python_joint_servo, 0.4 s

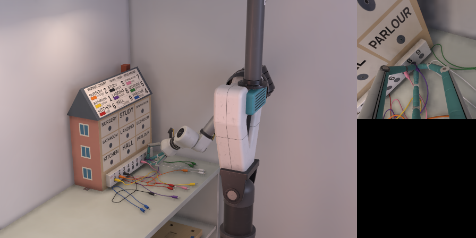R joints 63 69 -118 91 -23 -37 -74, 614 -503 38, 77 -22 -60, -64 -26 -73, 6, tips 0 -9 197, 9 5 199, -9 4 199. Torso joints 522. Base. Camera -472 1439 1011, 41 -85 -33, -90 -43 -1
arm.servo_j([1.095, 1.212, -2.067, 1.585, -0.400, -0.653, -1.283])
arm.gripper.move(0.006)
arm.move_thumb(0.000, -0.009, 0.197)
arm.move_index(0.009, 0.005, 0.199)
arm.move_middle(-0.009, 0.004, 0.199)
torso.move(0.522)
base.move(0.000, 0.000, 0.000)

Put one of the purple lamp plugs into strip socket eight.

arm.servo_j([0.995, 1.215, -2.017, 1.539, -0.639, -0.705, -1.068])
arm.gripper.move(0.020)
arm.move_thumb(0.000, -0.017, 0.200)
arm.move_index(0.015, 0.009, 0.200)
arm.move_middle(-0.015, 0.009, 0.200)
